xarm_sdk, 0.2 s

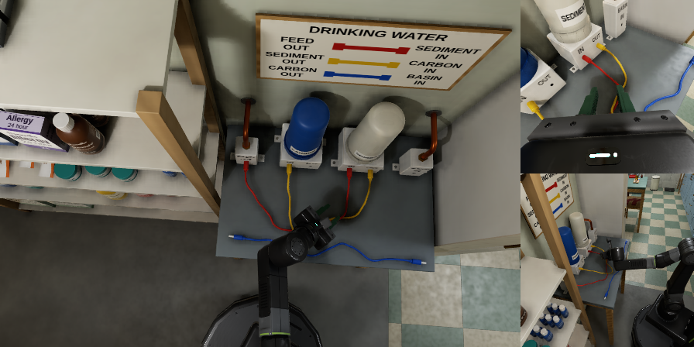R 582 97 99, 73 -29 -62, -38 -93 -1, 34. Base. Camera 339 200 1295, 20 11 -97, 48 -87 0
arm.set_servo_cartesian([582.2, 97.4, 99.1, -179.0, -51.5, -22.9])
arm.set_gripper_position(264)
base.move(0.0, 0.0, 0.0)

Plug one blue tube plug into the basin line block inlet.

arm.set_servo_cartesian([583.4, 43.3, 97.7, -180.2, -51.6, -30.9])
base.move(-0.1, 0.0, 0.0)
